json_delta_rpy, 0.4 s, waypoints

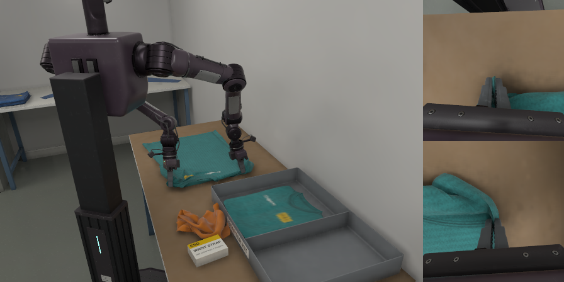R 448 -418 825, 4 -19 -98, -80 -59 9, 3. L 236 -122 827, -35 -9 -93, 76 56 -34, 5. Base. Camera -1001 -771 1645, 86 30 -40, 31 -95 -5

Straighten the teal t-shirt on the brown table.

{"right": {"position": {"x": 3.5, "y": 1.7, "z": 3.7}, "rotation": {"roll": -0.3, "pitch": 0.3, "yaw": -0.5}, "grip": 0.39}, "left": {"position": {"x": 4.8, "y": 4.5, "z": 2.9}, "rotation": {"roll": -0.4, "pitch": 0.2, "yaw": 0.0}, "grip": 0.41}, "base": {"forward": 0.0, "left": -0.1, "turn_left": 0.0}}
